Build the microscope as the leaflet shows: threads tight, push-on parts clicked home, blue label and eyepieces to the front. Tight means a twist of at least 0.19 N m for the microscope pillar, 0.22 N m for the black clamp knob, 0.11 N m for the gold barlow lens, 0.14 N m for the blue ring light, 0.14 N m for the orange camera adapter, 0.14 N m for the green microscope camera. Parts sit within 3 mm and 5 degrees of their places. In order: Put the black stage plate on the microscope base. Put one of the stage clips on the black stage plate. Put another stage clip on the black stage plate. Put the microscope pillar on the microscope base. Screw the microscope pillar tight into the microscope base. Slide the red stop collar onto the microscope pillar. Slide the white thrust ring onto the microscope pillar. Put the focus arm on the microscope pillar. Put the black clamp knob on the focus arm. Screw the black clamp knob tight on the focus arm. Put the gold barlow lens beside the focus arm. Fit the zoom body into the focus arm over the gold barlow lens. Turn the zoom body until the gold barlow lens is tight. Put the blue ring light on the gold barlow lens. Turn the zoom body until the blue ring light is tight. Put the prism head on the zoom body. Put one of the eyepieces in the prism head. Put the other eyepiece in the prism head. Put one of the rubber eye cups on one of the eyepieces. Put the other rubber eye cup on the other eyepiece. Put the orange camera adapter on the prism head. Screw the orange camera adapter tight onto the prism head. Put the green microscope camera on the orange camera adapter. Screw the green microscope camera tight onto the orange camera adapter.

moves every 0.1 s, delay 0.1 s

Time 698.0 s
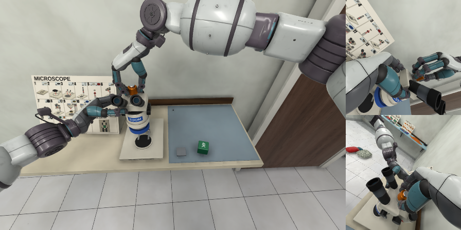C542 R459579367502600500400502496025t521534653i534579655m508578654e588528329 L449591360598500521521487403074t518480656i533389657m509382654e335581232 E497543

R501499502501534501500
R500499501501533501500t502519495
R500500501501533501500
R501499501501533501500e494481497
R500499501501534500500
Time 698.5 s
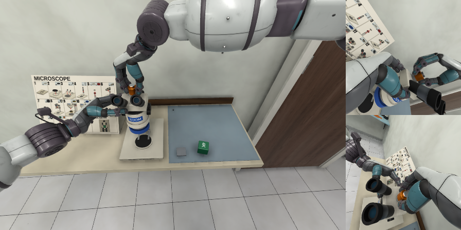C542 R460579367500600499418501557024t521533653i534578655m509577654e592511324 L450591360598500521521487403074t518480656i533389657m509382654e335581232 E497543

R500500501501537500500
R500499501501539500500e473480502
R500499500501543499500
R499499500501548499500e453481505
R499499500501550499500e448484505
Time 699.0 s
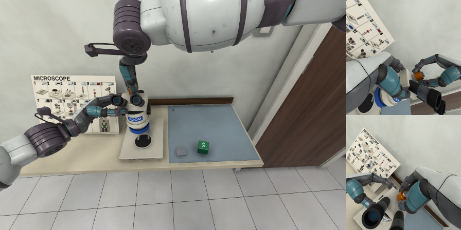C542 R460579367499600499475501597024t521533653i535578655m509577654e580502325 L449591360598500521521487403074t518480656i533389657m509382654e335580232 E497543

R499499500500549499500m500492497e445488504
R499499500500549499500
R499499499500546498500e450499503
R498499499500529498500
R498499500500511498500
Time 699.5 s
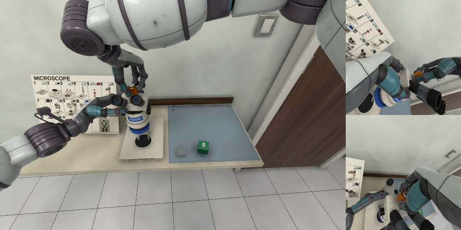C543 R460579367499600500560501580024t520533653i534578655m509577654e555499327 L450591360598500521521487403074t518480656i533389657m509382654e335580232 E497543

Rt505520495
hold
R499499500
hold
Rt504515496i498491497m500494498
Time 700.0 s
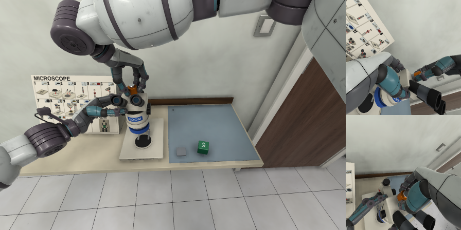C543 R460579367500600500568500573024t520533653i534578655m509577654e551499327 L449591360598500521521487403074t518480656i533389657m509382654e335580232 E497543

R499499500499498500500t501505499i499497499m500498499
R499499500499495500500t500499500i500501500m500501500
R499499500500490500500
R499500501500484500500t500499500m500501500
R500500501500470500500i500501500e530496497
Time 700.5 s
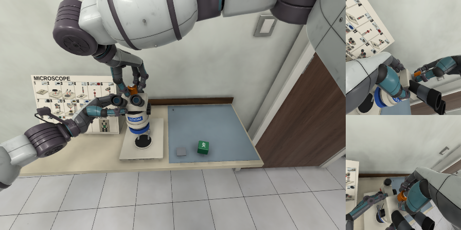C543 R460579367500600500560499580028t520531653i535580655m509579655e553498327 L449591360598500521521487403074t518480656i533389657m509382654e335580232 E497543

R500501501499457500500t500497500i500503500m500502500
R501501501499451500500t500497500m500503500e554506496
R502501501499449501500m500503499
R501501501499450501500t501500500i500502500m500503500e555516494
R501502501499452501500t501502500i499503499e546511492
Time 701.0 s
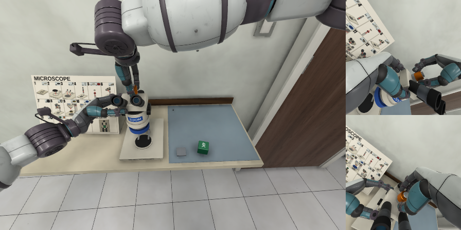C542 R460579367502600500482500598034t520528653i535583655m509583654e574500326 L449591360598500521521487403074t518480656i533389657m509382654e335580232 E497543

R500500502500457502500t501503500e535510493
R500500502499462502500i499501500
R501502501499465501500e521519499
R501502501499466501500
R500500501498467501500
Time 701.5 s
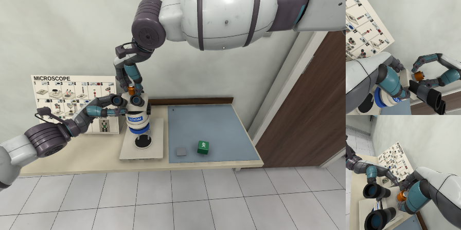C543 R460579367501600501420500560034t521531653i533585655m509584654e590507323 L449591360598500521521487403074t518480656i533389657m509382654e335580232 E497543

R500501501498467501500e504539508
R499502501498466501500
R500502500498465500500
R499501500499463500500
R498501500499459500500e474528511
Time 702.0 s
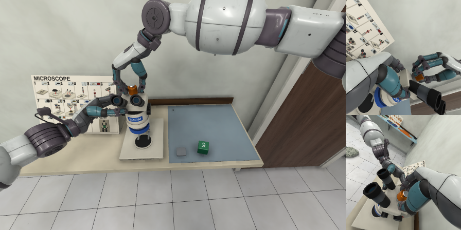C543 R460578367500600501400500500033t521531653i533585655m509584654e591525327 L449591360598500521521487403074t518480656i533389657m509382654e335580232 E497543

R499502500498456500500
R499501499498453499500e453517513
R499501499499453499500
R498500499499469499500
R499501499499487498500
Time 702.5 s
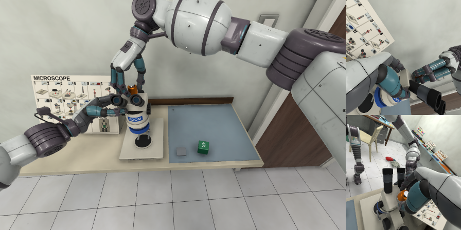C543 R459578367498600501430500428033t521531653i533585655m509584655e572536333 L450591360598500521521487403074t518480656i533389657m509382654e335580232 E497543

Re493495501
hold
hold
R499501501499500500500
hold
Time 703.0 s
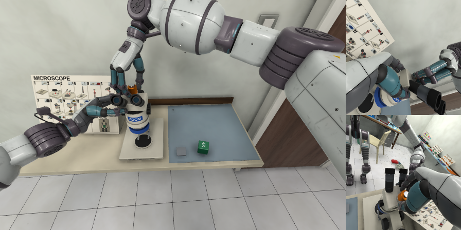C543 R459578367500600500435500424033t521531653i533585655m509584654e567536334 L449591360598500521521487403074t518480656i533389657m509382654e335580232 E497543

hold
R500500500500501500500i500498500m500499500
R500500500500502500500t500504500i500495500m500495500
R500500500500503500500t500499500i500494500
R500501500500505500500i500494500m500495500
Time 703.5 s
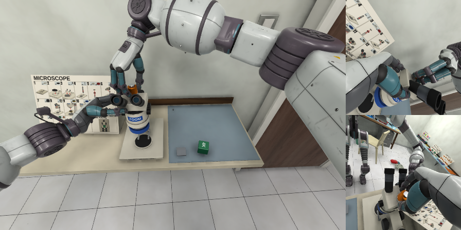C543 R459578367500600500433500426029t521532653i533582655m509581655e567536334 L450591360598500521521487403074t518480656i533389657m509382654e335580232 E497543

R500501501500512500500i500499500m500495500
R501500502500520500500m500495500e522496496
R501500502500533500500t501504500i500496499m500498499
R501500502501544501500t501512498i499492498m500495497e544485489
R502501501501545501500t502519496i499488497m499491496
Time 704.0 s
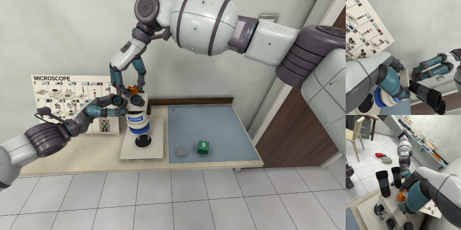C543 R459579367502600500409501458027t521531653i534579655m509578655e577534332 L450591360598500521521487403074t518480656i533389657m509382654e335580232 E497543

R502500501501541502500t502520495i498488497m499491496e535475487
R501500501500538502500t503520495i498486496m499489496
R501500501501536501500
R501500501501534501500e510466490
R501500501501533501500m500491497
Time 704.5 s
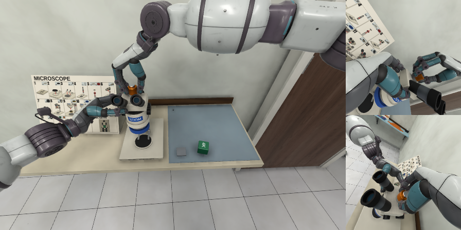C543 R459579367501600500404501529023t520533653i535578655m508576654e591521326 L450591360598500521521487403074t518480656i533389657m509382654e335581232 E497543

R501500501501533501500
R501500500501533500500e495497501
R500500500501528500500e495517506
R500500501501516500500
hold
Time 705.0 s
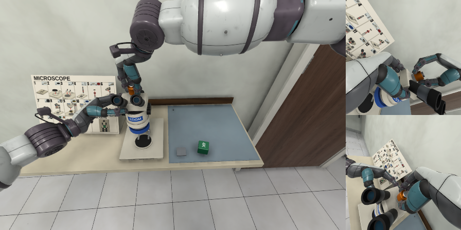C543 R460578367500600500434500575023t520533653i535578655m509576654e591514325 L450591360598500521521487403074t518480656i533389657m509382654e335580232 E497543

Ri497488496m500492497
R500500501500500500500t503515497i497490497m500495498
hold
Ri498490497
R500500500500502500500
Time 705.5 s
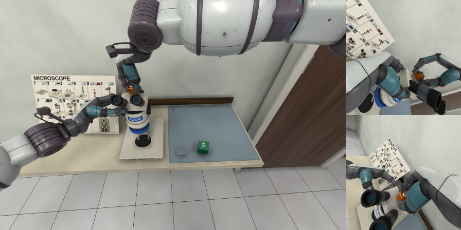C543 R460578367500600500435500576024t520532653i534578655m509576655e590515325 L450591360598500521521487403074t518480656i533389657m509382654e335580232 E497543

R500500500500508500500
R500500500500517500500
R500500500500529500500t504516496i498489497
R500500499500538500500e471485505
R500500499501541500500t503518495i498488496m500493497
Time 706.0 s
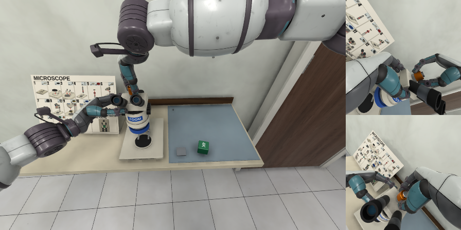C543 R460578367499600499463501593024t521533653i534578655m509576655e586513326 L449591360598500521521487403074t518480656i533389657m509382654e335580232 E497543

R499500499501535499500t504520495i497487496m500492497e465487505
R500500500500520499500t505521494i497486495m500491496
R500500500500507499500t507520495i497487496
Rt508520495
hold
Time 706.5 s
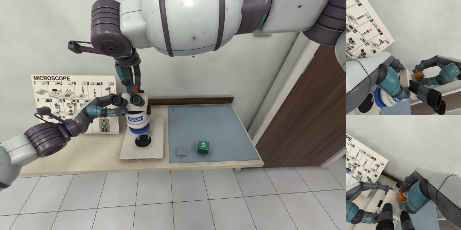C543 R460579367499600500502500600023t518533653i534577655m509577655e574508328 L450591360598500521521487403074t518480656i533389657m509382654e335580232 E497543

hold
R500500500500506499500
R500500500500514500500t509521494
R500500499500526500500e473495503
R500500499500536500500
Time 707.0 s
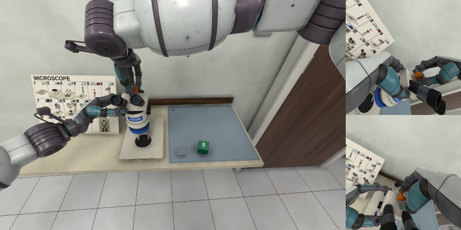C543 R460579367499600500516500599023t518533653i535577655m509577655e571508328 L449591360598500521521487403074t518480656i533389657m509382654e335580232 E497543

R499500499500540499500e457498504
R498500498500538499500t514520495m499489496e459494501
R497499499500525499500i497486495e469486497
R498499499499511499500t517520495e483486496
hold
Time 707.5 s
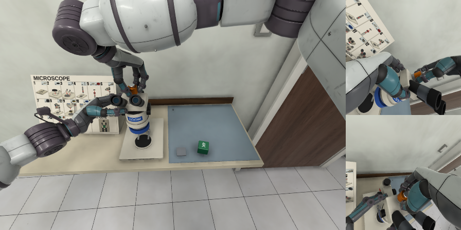C543 R460579366500600500566500575023t515534652i535577655m510578655e554504329 L450591360598500520520487403074t518480656i533389657m509382654e335579232 E497543

hold
R499500499500501500500t517520495i496486495
hold
R499499499t513515497i497489497m499491497
Rt504505499i499496499m500497499
Rt499500500i501500500m500500499
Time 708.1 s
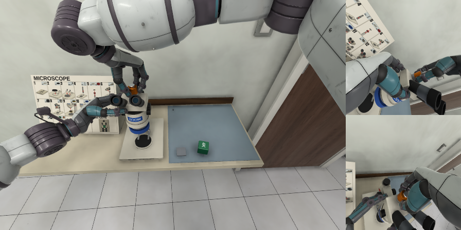C543 R460579366500600500567500574023t516534652i535578655m509578655e553503328 L449591360598500520520487403074t518480656i533389657m509382654e334579232 E497543

Rt499500500i500500499m500500499
Rt500499500i499500500m500500499
Rt500499500i499500500m500500499
Rt500497500i499502500m500502500
Rt502494500i499507499m500508500
Rt504491501i499512499m499512500
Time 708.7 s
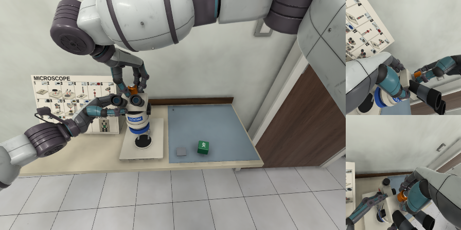C543 R460579366500600500568500574029t515532652i535581656m510581655e552503329 L449591360598500521520487403074t518480656i533389657m509382654e335580232 E497543

Rt505490501i499513499m499511500
Rt504489501i499511500m500509500
Rt502489500i499509500m500509500
Rt501491500i500507500m500508500
Rt501490500
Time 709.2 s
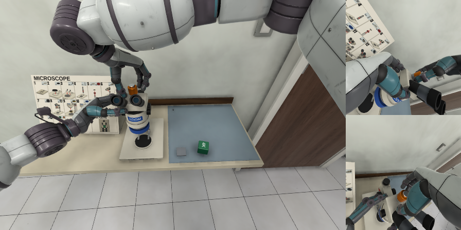C543 R460579366500600500568500574058t520519653i534598655m509597655e552503329 L449591360598500521521487403074t518480656i533389657m509382654e335580232 E497543

Rt501490500
Rt501489499
Rt501488499
hold
Rt501488500
R498500499t501487500
hold
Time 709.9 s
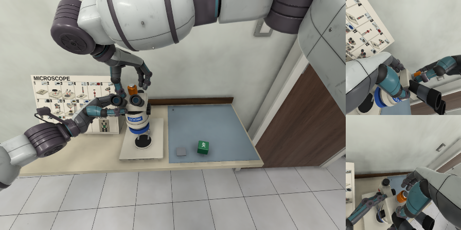C543 R460578366500600500568500574067t521515653i534602654m509602655e552502329 L449591360598500521521487403074t518480656i533389657m509382654e335580232 E497543

R498499499t501487500
R498497499t501487500
R498487498t500487500
R499477498
R502471499t499501500e505484494
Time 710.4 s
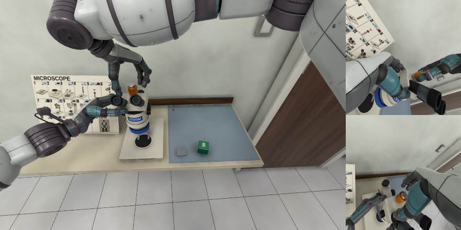C543 R460574366500600500568500574079t523502653i534602654m509602655e553501328 L450591360598500521521487403074t518480656i533389657m509382654e335580232 E497543

R509473500500499500500t499510500e509482493
R525483500500495500500t499512500e528486493
R541494498500492500500e544479487
R551501498500492500500e553482485
R552503498500492500500e557494487
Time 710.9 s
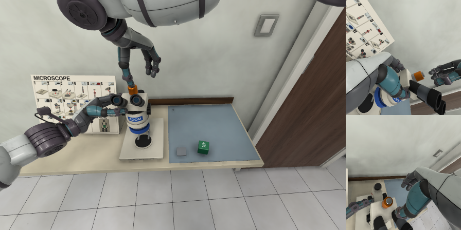C543 R473565365500600501561499579069t521513653i534602654m509602655e564492324 L450591360598500521521487403074t518480656i533389657m509382654e335580232 E497543

R550509498499491500500e557504488
R549514497499491500500e555508487
R547519495499491500500e554515487
R544524494500491500500e553524488
R540531492500492499500
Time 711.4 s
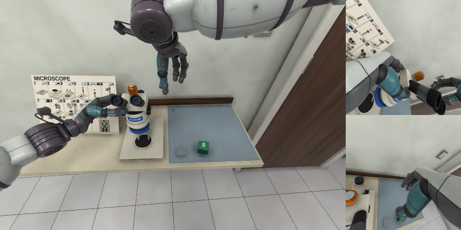C542 R499572363500600500547500588069t521513653i534602654m509602655e594494317 L449591360598500521521487403074t518480656i533389657m509382654e335580232 E497543

R536535491500493499500
R531539490499493500500
R528542489499493500500e530524489
R526544489500493500500e526522489
R524544489500494500500e526523489
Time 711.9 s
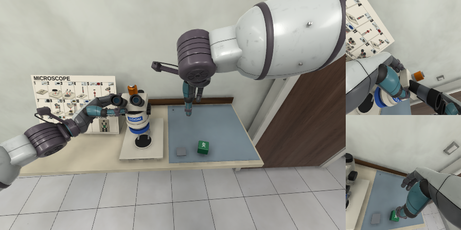C543 R517592357500600500534500594069t521513653i534602654m509602655e616508310 L449591360598500521521487403074t518480656i533389657m509382654e335580232 E497543

R524544489500494500500e526524488
R525544489500494500500e524524487
R523544490500494500500e524526487
R520544491500495500500e520526489
R514541494500497500500e512522494 Le502506499
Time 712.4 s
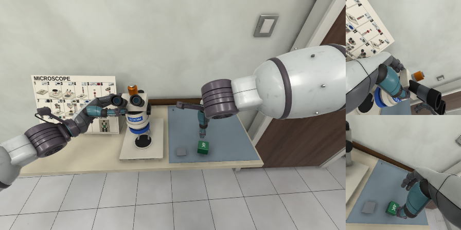C542 R529616351500600500523500597069t521513653i534602654m509602655e629521304 L449591360598500521521487403074t518480656i533389657m509382654e335580232 E497543

R508537497500498500500e504520499
R502532500e498517504
R501532500e495517506
R500519500
R500508500
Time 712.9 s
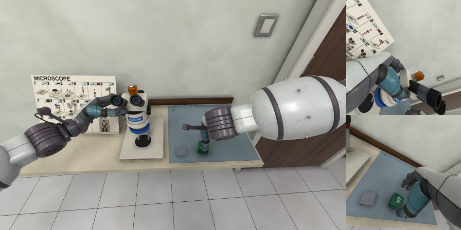C543 R532634350501600500520500598069t521513653i534602654m509602655e631531304 L450591360598500521521487403074t518480656i533389657m509382654e335580232 E497543

hold
hold
R500507500
R500515499500501500500
R500518499
R500517499e496507504
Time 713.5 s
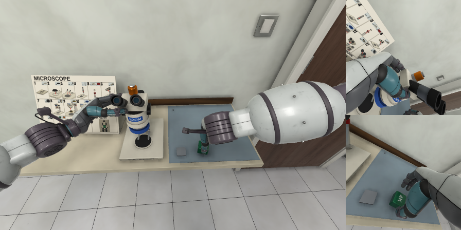C542 R532638350500600500521500598069t521513653i534602654m509602655e630535305 L449591360598500521521487403074t518480656i533389657m509382654e335580232 E497543

R500516500
R499515500
R499511500
R500507501
hold
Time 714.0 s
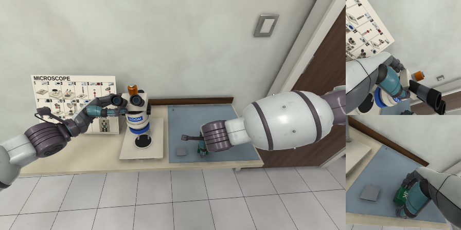C543 R532645349500600500521500598069t521513653i534602654m509602655e628539307 L449591360598500521521487403074t518480656i533389657m509382654e335580232 E497543

R500502500
R500501500
hold
hold
Rt500503500i500496500m500496499
Rt500505500i500495500m500495499
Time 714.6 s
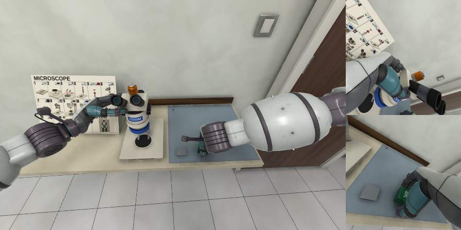C543 R532647349500600500521500598068t521513653i534602654m509602655e628539307 L449591360598500521521487403074t518480656i533389657m509382654e335580232 E497543

Ri500495500m500495500
Rt500504500i500495500m500496500
Rt500504500i500495500m500496500
Rt500504500i500495500m500495500
Rt500504500i500495500m500496500
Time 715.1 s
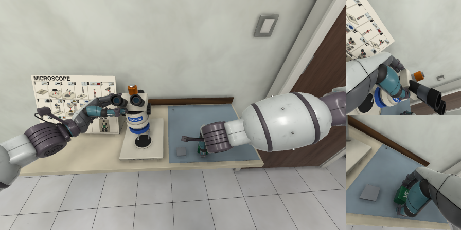C543 R532647349500600500521500598054t521520653i534594654m509595654e628539307 L449591360598500521521487403074t518480656i533389657m509382654e335580232 E497543

Rt500504500i500495500m500496500
Rt500504500i500499500m500495500
Rt500504500i500501500
Rt500501500i500498500m500499500
Rt500506499i499495499m500498499
Rt501512498i499493499m500495498
Rt501513498m500494498
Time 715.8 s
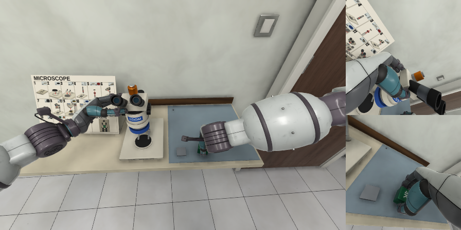C543 R532646349500600500521500598044t522525653i534589654m509590654e628539307 L449591360598500521521487403074t518480656i533389657m509382654e335580232 E497543

Rt501514498i499492499m500493498
R500499500
R500497500
R500494500
R500489501e501491499
R500482501e501488498
